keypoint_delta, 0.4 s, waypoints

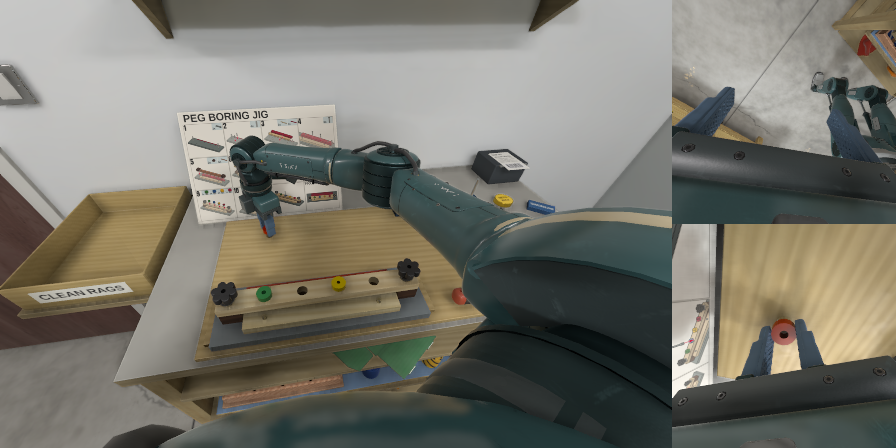R -179 459 497, 0 100 0, 63 0 -78, 27. L -558 211 -189, 0 100 0, 81 0 59, 110. Base. Head -36 42. Camera 500, 0 67 74, 100 0 0

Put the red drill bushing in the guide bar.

R528471479517500478485499520 B500500500
